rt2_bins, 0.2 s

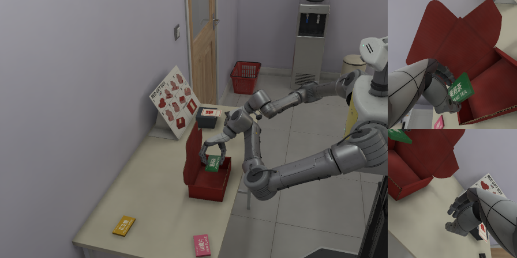R 626 -269 986, 10 -16 -98, 98 20 7, 20, tips 16 32 134, 25 69 136, 6 69 135, -11 69 131. L 668 29 1007, 1 34 -94, -98 -18 -8, 50, tips 12 -12 134, 25 -79 136, 7 -79 135, -11 -73 132. Base. Camera 328 1319 2064, 26 -79 -55, -96 -28 -5

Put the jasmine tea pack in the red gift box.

0 128 128 128 128 128 128 205 128 128 128 128 128 128 128 128 128 128 128 128 129 111 102 128 128 132 167 128 128 128 128 128 128 128 128 128 128 128 128 128 128 128
